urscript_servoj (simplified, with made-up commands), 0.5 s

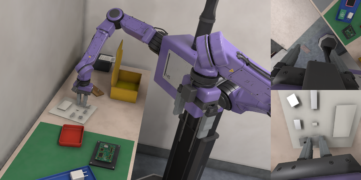R joints 119 67 27 112 71 62 -28, 417 -362 26, 0 0 -100, 78 -63 0, 23. L joints 155 65 56 91 49 156 137, 427 403 475, 0 0 -100, 0 -100 0, 94. Torso joints 804. Base. Camera 922 831 918, -49 -70 -51, -86 49 15
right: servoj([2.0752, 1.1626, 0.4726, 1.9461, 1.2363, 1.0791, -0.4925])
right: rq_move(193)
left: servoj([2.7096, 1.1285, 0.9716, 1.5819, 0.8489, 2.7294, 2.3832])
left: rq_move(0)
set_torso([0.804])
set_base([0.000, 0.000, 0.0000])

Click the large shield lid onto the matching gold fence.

right: servoj([2.1688, 1.1816, 0.4631, 1.9946, 1.2343, 1.1653, -0.5130])
right: rq_move(255)
left: servoj([2.7110, 1.1297, 0.9707, 1.5827, 0.8483, 2.7300, 2.3824])
set_base([0.000, 0.000, -0.0003])
